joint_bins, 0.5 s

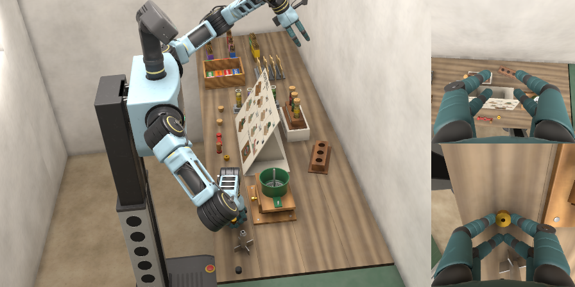R joints 44 49 -99 121 -141 72 -98, 258 -149 825, -1 0 -100, 100 0 -1, 18, tips 19 -17 130, 19 17 130, -19 7 127, -19 -6 127. L joints 102 42 -63 89 -105 105 -46, 570 227 1353, 50 2 -87, 5 -100 0, 39, tips 19 27 131, 19 -28 131, -19 -27 131, -19 27 131. Torso joints 820. Base. Camera 211 -1458 2175, 1 80 -60, 99 -7 -8

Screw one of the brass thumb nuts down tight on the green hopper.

164 134 146 133 176 144 73 9 128 128 128 128 128 128 128 128 128 128 128 128 128 128 128 128 128 128 128 88 128 128 128 128 128 128 128 128 128 128 128 128 128 128 128 128
